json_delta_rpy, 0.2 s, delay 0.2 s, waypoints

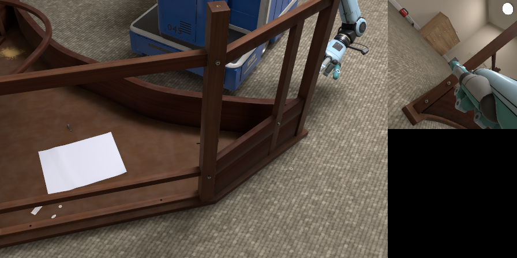R 248 583 180, 49 -26 -83, 87 4 50, 0, tips 66 124 88, 24 50 75, 5 183 121, -12 45 70, -28 44 65. Camera 1666 824 1287, -60 -34 -72, -51 86 2

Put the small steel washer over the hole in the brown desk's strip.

{"arm": {"position": {"x": 79.2, "y": 140.4, "z": -90.0}, "rotation": {"roll": 23.1, "pitch": 16.1, "yaw": 3.3}, "thumb": {"thumb_x": -0.1, "thumb_y": 0.1, "thumb_z": 0.0}, "index": {"index_x": 0.0, "index_y": 0.0, "index_z": -0.1}, "middle": {"middle_x": 0.0, "middle_y": 0.4, "middle_z": 0.3}, "ring": {"ring_x": 0.1, "ring_y": -0.5, "ring_z": 0.0}, "little": {"little_x": 0.1, "little_y": -0.7, "little_z": 0.6}}}
